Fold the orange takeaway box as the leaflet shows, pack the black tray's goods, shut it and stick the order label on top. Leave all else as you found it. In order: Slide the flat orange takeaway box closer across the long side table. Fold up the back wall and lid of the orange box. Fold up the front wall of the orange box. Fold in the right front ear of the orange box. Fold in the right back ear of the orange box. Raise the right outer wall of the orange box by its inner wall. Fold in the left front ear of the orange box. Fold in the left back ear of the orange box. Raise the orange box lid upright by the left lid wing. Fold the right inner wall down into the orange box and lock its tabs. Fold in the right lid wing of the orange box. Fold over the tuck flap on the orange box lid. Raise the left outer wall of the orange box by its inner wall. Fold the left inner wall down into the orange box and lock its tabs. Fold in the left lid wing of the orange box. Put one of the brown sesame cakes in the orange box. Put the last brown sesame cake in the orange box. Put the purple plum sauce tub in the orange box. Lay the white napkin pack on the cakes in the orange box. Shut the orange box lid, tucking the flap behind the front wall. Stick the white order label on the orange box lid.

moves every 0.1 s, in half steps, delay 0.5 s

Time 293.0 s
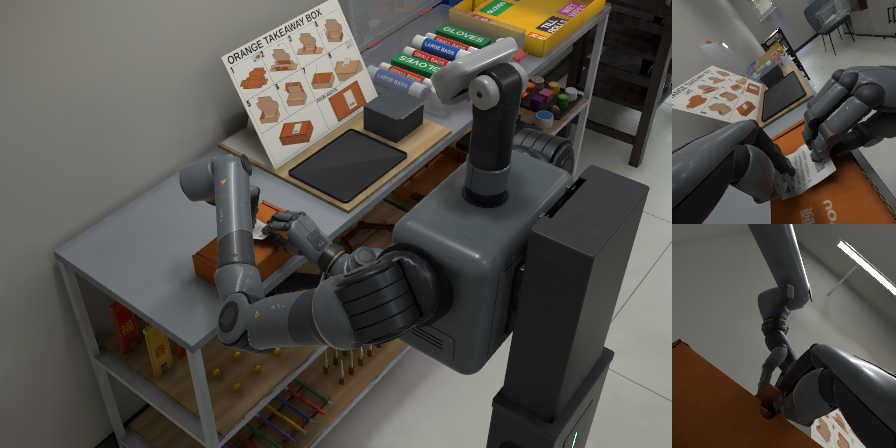C540 R462777578425535557472406521000t517540623i524554624m506552624r487546621e595774544 L449779586502600503455504411000t515461623i524451624m506450624r487449621e462744481

R500492500t500498500i500503500m500502500r500503500 Lt508467480m500511494
R500492500t500498500i500503500m500503500r500504500
R500492500t500496500i501506500m500506500r499506500
Rt500491499i501509500m500510500r499510500 L500500500m500511494
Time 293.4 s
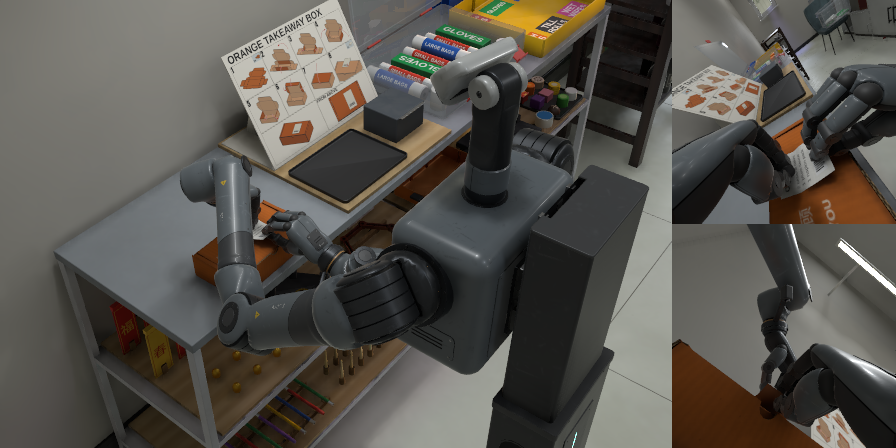C540 R462777578425535557472406521000t517540623i524553624m506552625r487546621e595774544 L449779586502600503455504411000t515455620i524451623m506450623r487449621e462744481

Rt500491499m500509500r499514501 L500498500t506473484i499517491m500509495
Rt500492499r499512501 L504490498t504480489i499513494m500506497
Rt500495500i500502501 L508480496t503487493i499508496m500504498
L513484490t502495497i500504499m500502500
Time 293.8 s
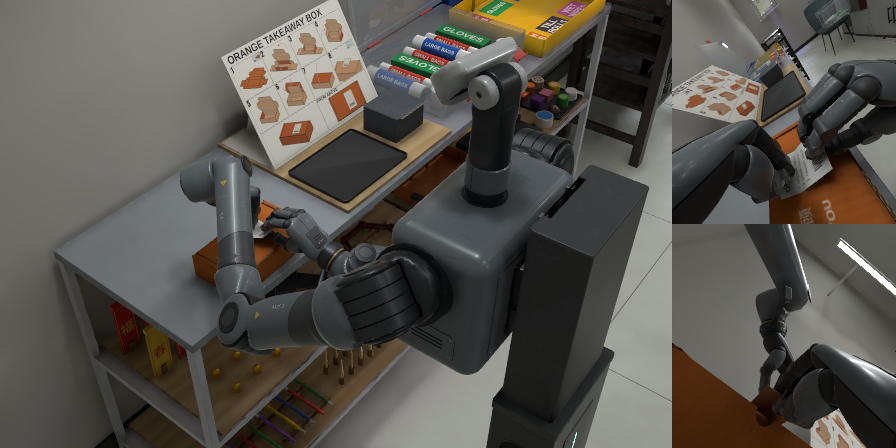C540 R462775578425535557472406521002t517536624i524556624m506554624r487549620e595774543 L449779586502600503455504411000t515454620i524451623m506450624r487449621e462744481

L515498487t501502500i500499501m500500501
R501502498 L510512490t500504500i500498501m500499501
L502520497
Rt500498501 L500518500t500502500
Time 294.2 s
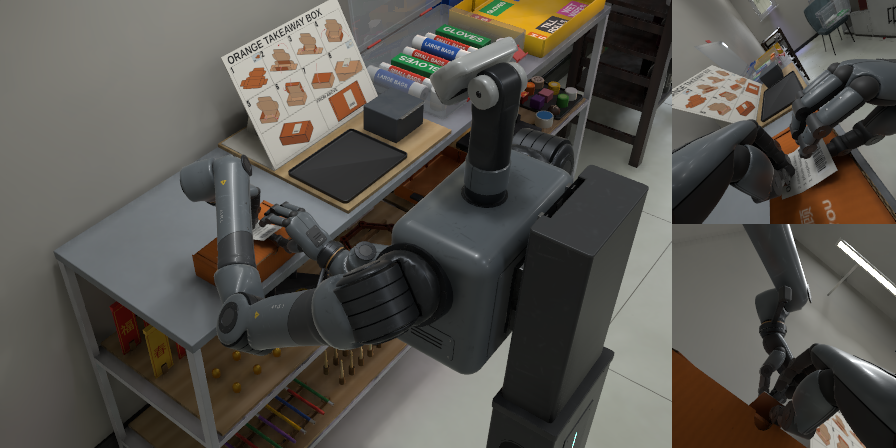C540 R461775578425535557472406521020t517527623i525564624m506564624r486563621e595775543 L450778586502600503455504411000t514454620i524450624m506449624r487449621e462744481

L500512500t501496499i500502500m500501500
Rt500499501 Lt503480491i499510495m500506497
L498510499t504473486i499515492m500508495
Rt500500501 Lt503482492i499510495m500505497
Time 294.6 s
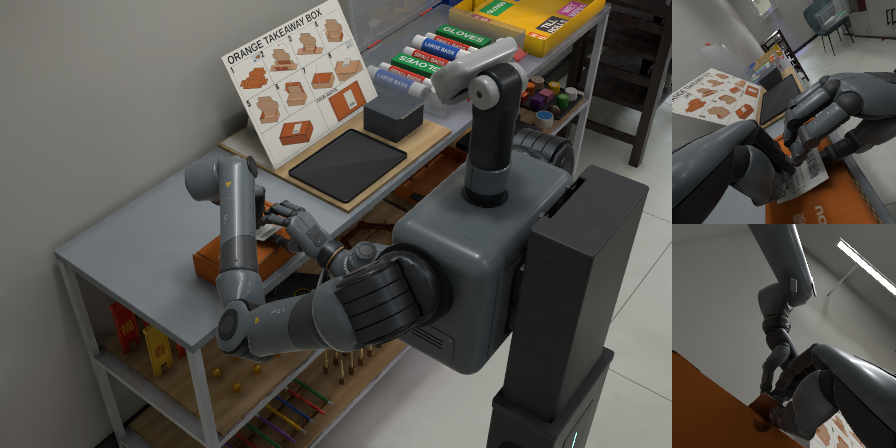C540 R462774578425535557472406521022t517527623i525565625m506565624r486565621e595774543 L452778584502600503455504411000t515458621i524448625m506448625r487449621e462746479

Rt500501500 Lt502492497i500505498m500503499
Lt501500500i500500501m500500501
Lt500506502i500497502m500498502
Rt500502499 Lt500505501
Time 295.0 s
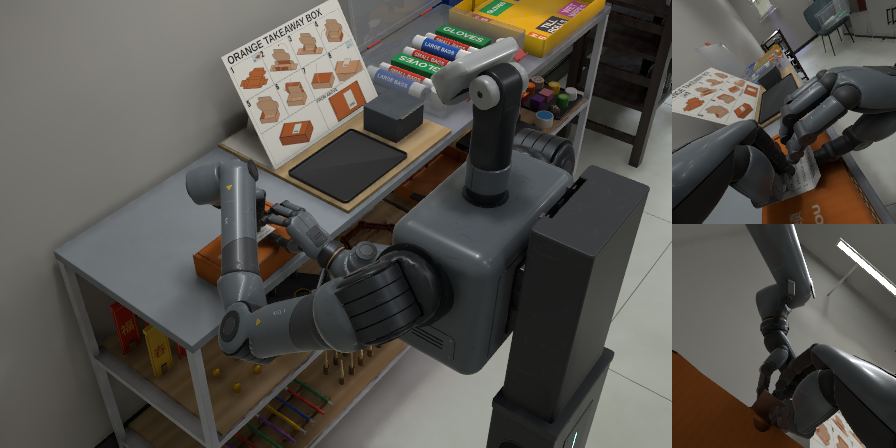C540 R462775578425535557472406521022t517526624i525565625m506565624r486565621e595774543 L453779584502600504455504411000t515458620i524450625m506449625r487449621e462747479

hold
Rt500502499
Rt500502499 Lt500496499i500502499m500500501
Lt502480491i499512494m500505498
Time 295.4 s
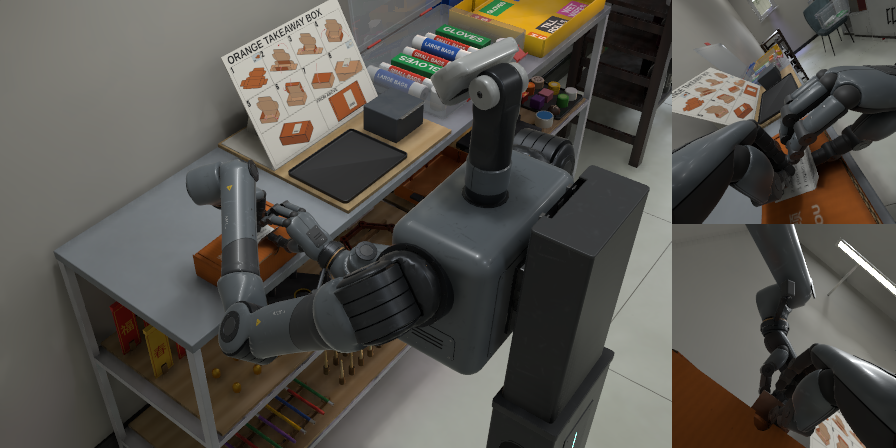C540 R462775578426535557472406521022t517526624i525565625m506565624r486565621e596774543 L453779584502600504455504411000t514456619i524449624m506448624r487449621e463747478

Rt500502499 Lt505468481i498520488m500509495
Rt500502499 L498508499t504472484i499515491m500508496
Rt500502499 L498508499t504481490i499509494m500505497
R497500500t500501500 L498508499t504490495i500503498m500503499
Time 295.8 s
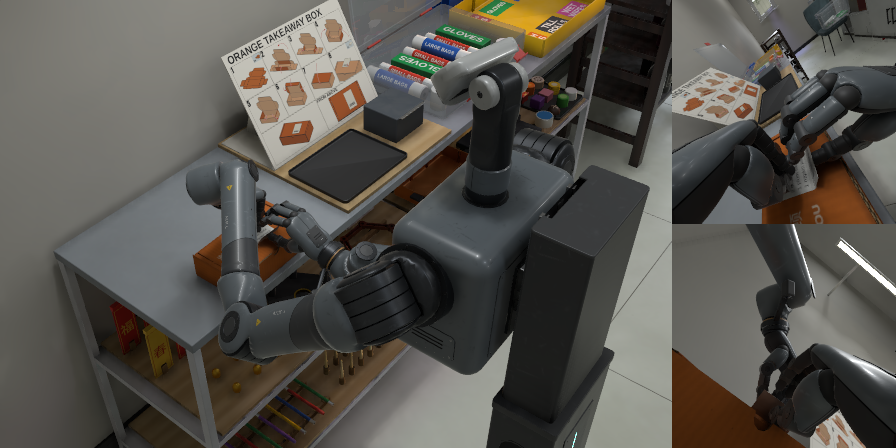C540 R462775578425535557472406521022t517527624i525565625m506565624r486565621e595774543 L452779584502600504455504411000t515460620i524448625m506449625r487449621e462747478

R501500498t500500501 Lt503498499i500499501m500501501
R506500495 Lt502506501i500495502m500499502
R512500491 Lt501507502i500495503m500498503
R513500490 Lm500497502
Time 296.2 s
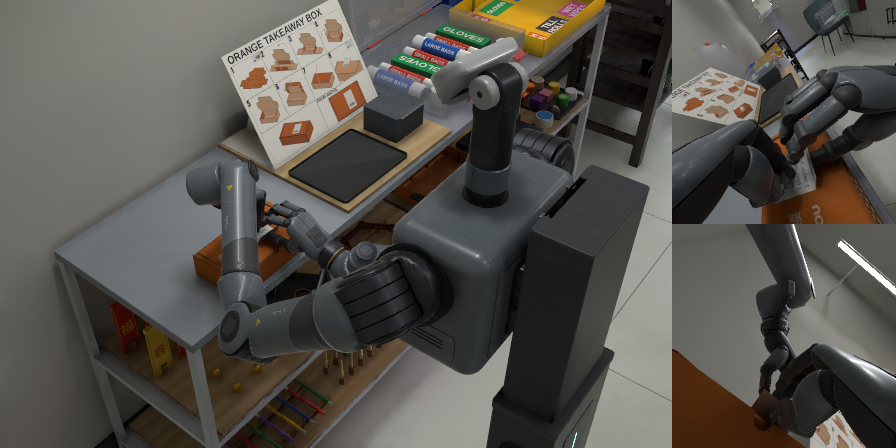C540 R462775578426535557472406521020t517528623i525565625m506565624r486565621e596775543 L453779584502600504455504411000t513454618i523455622m506448624r487449621e463747478

R513500490
R513502490 Lt501489496i499508497m500501500
R516500489 Lt504474487i499517491m500506497
R520498487 Lt506466480i498523487m500509495
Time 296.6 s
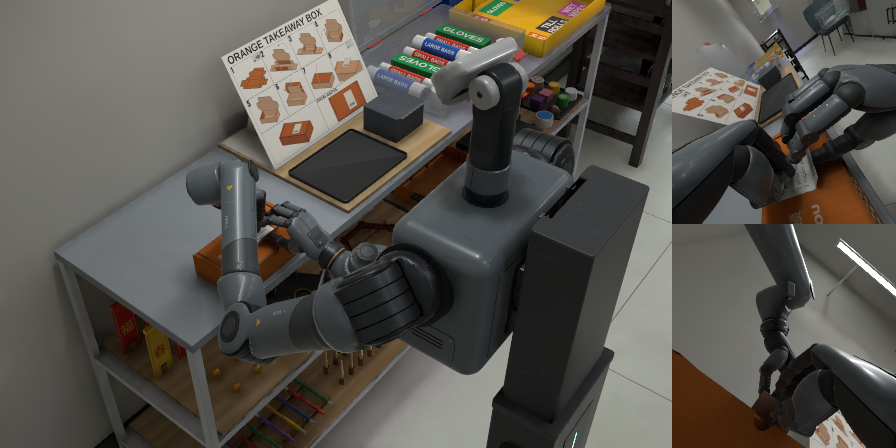C540 R462775577425535557472406521020t517529624i525565625m506565624r486565621e596774542 L452779584502600504455504411000t514456618i524451624m506448624r487449621e463747478

R525494481e525494497 Lt505474485i499516491m500507496
R533488473 Lt504483491i499510495m500505498
R545482464 L498506499t503491495i500505498m500503500
R557474455 L498500499t501498498i500501500m500501501
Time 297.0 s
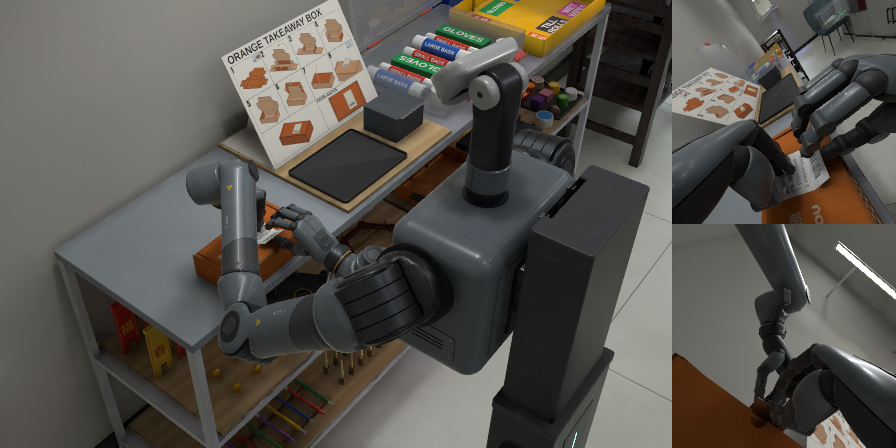C540 R466775574425535557472406521020t517529624i525565625m506565624r486565621e599774541 L453779584502600504455504411000t515460619i524448625m506449625r487449621e462747479

R566466450 L501492498t500505501i500497502m500498502
R570464448 L506484495t500507502i500496502m500497502
R558470456e556472492 L514482491
R530484477 L522492484t501498500i500503499m500501499
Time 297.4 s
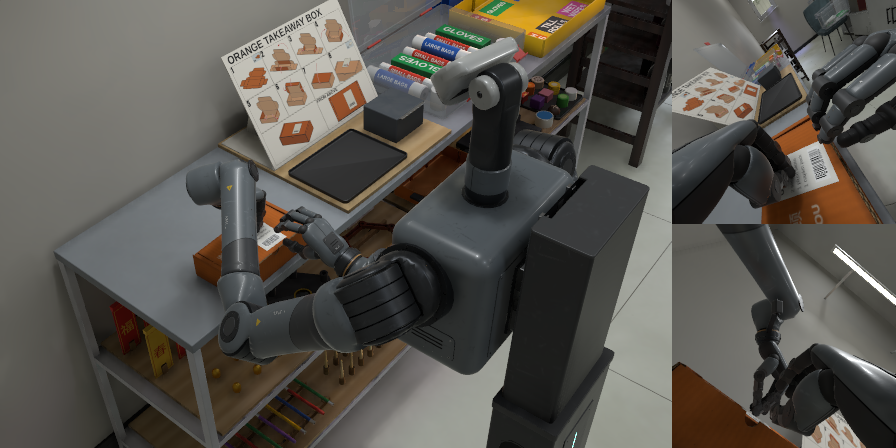C540 R471773570425535557472406521020t517529624i525565625m506565624r486565621e605773539 L452779584502600504455504411000t513454617i524453623m506448624r487449621e463747478

L519506485t504480493i499513494m500508496
L510518490t501509503i500499500m500501500
L502520497t501509503
L500514500
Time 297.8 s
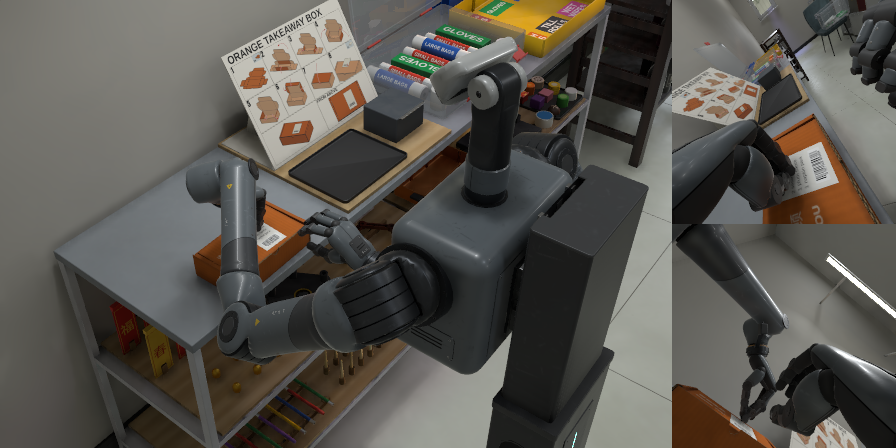C540 R485766559426535557472406522020t517529624i525565625m506565624r486565621e619767534 L453778584502600503455504411000t513458618i524448625m506446626r487449621e462747478

L502506501t501503502m500499500
L500502500t501502501m500499500
L501494498t501500501i500501500m500499500
L506484495t501499501
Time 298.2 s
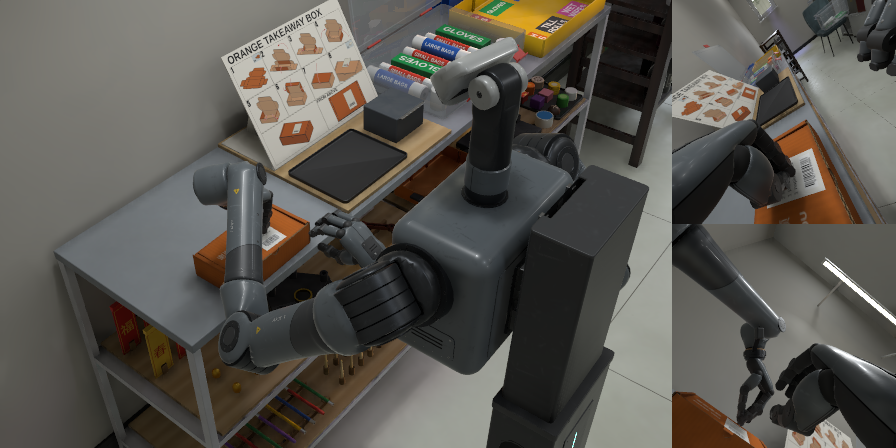C540 R489764557426535557472406521020t517529624i525565625m506565624r486565621e623765534 L457778581502600503455504411000t514456619i524450624m506448625r487449621e463749475

L514480491500502500500m500501500
L522490484t500497501
L522502484t500496500
L513516490t500496500
